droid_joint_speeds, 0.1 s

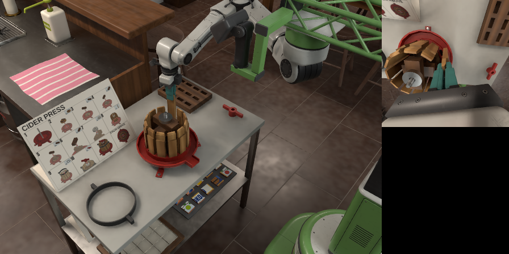R joints 26 102 -105 118 94 -71 -106, 774 186 231, 0 0 -100, 28 -96 0, 8. Torso joints 431. Base. Camera -80 1005 1172, 49 -54 -69, -74 -67 0

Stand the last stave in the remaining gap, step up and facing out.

[-0.11, -0.01, 0.00, 0.06, -0.03, 0.00, -0.38, 1.00, -0.002, 0.000, 0.000, 0.00]
